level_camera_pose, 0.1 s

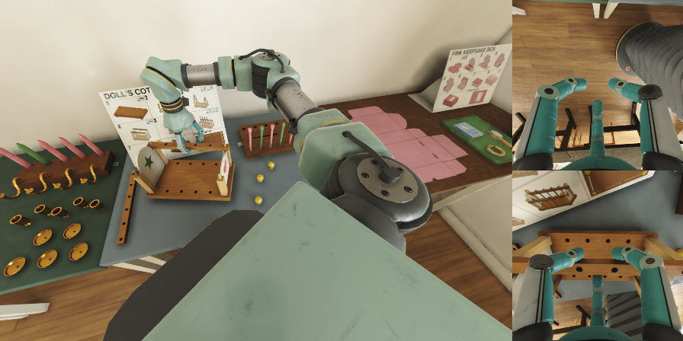R -246 456 447, -1 100 -1, 86 0 -52, 47, tips 0 -31 146, 27 16 147, -27 16 147. L -482 283 -118, 0 100 0, 70 0 72, 38, tips 0 27 147, 23 -14 147, -23 -13 147. Base. Head -46 54. Camera 608, 0 81 58, 100 0 0
R439614362499600499586500448047t500500500i500500500m500500500 L379571220500600500570500572038t500500500i500500500m500500500 B500500500 E500500

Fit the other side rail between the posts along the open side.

R438612362499600499586500448048t500499500i500501500
